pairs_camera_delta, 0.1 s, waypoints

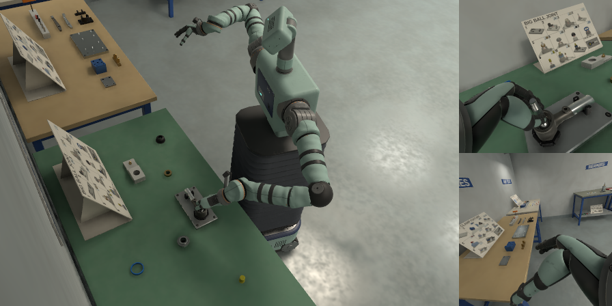R -238 -539 1933, -76 61 20, -32 -63 71, 81, tips 13 -10 103, 18 89 104, 3 90 105. L -109 204 1608, -34 30 89, 85 -32 43, 9, tips 13 -29 104, 20 -49 105, 5 -52 105. Base. Camera 2235, 8 -67 -74

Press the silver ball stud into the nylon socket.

R: position x=+0 y=+0 z=+0 rotation rx=-0.1 ry=+0.0 rz=+0.0 | L: position x=+0 y=+0 z=+0 rotation rx=+0.0 ry=+0.4 rz=+0.3 grip=-1 thumb thumb_x=+2 thumb_y=+0 thumb_z=+0 index index_x=+0 index_y=-1 index_z=+0 middle middle_x=+0 middle_y=+0 middle_z=-1 | base forward=+0 left=+0 turn_left=+0.0
